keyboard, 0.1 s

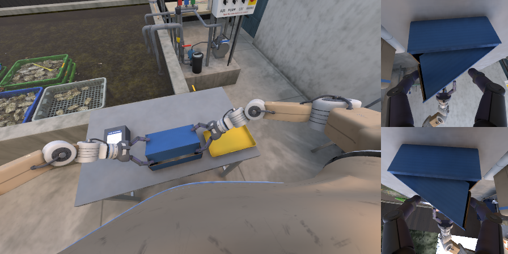R 26 590 288, -74 67 -10, 21 9 -97, 98, tips 0 -57 146, 0 57 146. L -200 589 229, 69 67 28, -29 -9 95, 98, tips 0 57 146, 0 -57 147. Base. Camera 720, 0 85 52, 100 0 0

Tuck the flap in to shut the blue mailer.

R> f3 s2 i1 x4 L> f3 s2 i1 x2
